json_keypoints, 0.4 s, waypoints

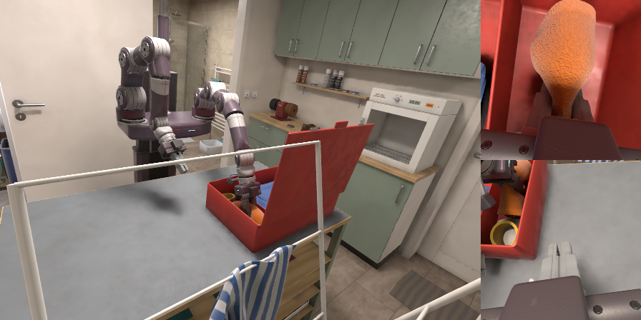R 426 -105 1030, 74 17 -65, 22 -98 0, 4. L 659 72 907, 37 0 -93, 0 -100 0, 23. Base. Camera 1220 -514 1462, -69 61 -38, 61 78 13
{"right": {"points": [337.3, -124.7, 1107.7, 423.5, -93.0, 1029.5, 428.7, -116.5, 1029.5]}, "left": {"points": [614.7, 72.3, 1018.2, 659.4, 50.5, 906.9, 659.4, 93.7, 906.8]}, "base": [0.0, 0.0, 0.000]}

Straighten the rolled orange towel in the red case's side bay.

{"right": {"points": [337.3, -124.7, 1107.7, 423.1, -91.6, 1029.5, 429.0, -117.9, 1029.5]}, "left": {"points": [617.1, 83.0, 999.6, 660.6, 62.4, 887.9, 660.7, 102.3, 887.7]}, "base": [0.0, 0.1, 0.000]}
